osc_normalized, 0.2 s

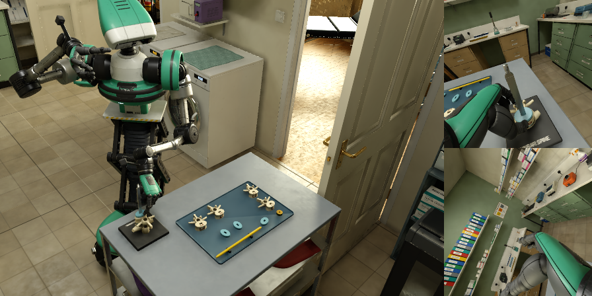R 512 45 701, 27 96 10, 94 -24 -24, 96, tips 15 -12 123, 21 106 124, 4 106 125, -13 107 122, -28 104 102. L 567 156 111, 30 -27 -92, -68 -73 -1, 18, tips 17 -24 125, 16 -70 125, 7 -45 63, -10 -43 56, -22 -42 51. Base. Camera 1694 485 1190, -83 -2 -56, -5 100 5

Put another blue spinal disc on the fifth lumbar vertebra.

[0.000, 0.000, 0.000, 0.000, 0.000, 0.000, -1.00, 0.000, 0.000, 0.000, 0.000, 0.000, 0.000, 0.000, 0.000, 0.000, 0.000, 0.000, 0.000, 0.000, 0.000, 0.000, -0.087, 0.081, 0.136, 0.000, 0.000, 0.000, 0.49, 0.000, 0.034, 0.000, -0.002, -0.025, 0.000, 0.000, 0.005, 0.008, 0.003, 0.005, 0.007, 0.000, 0.000, 0.000, 0.000, 0.000, 0.000]
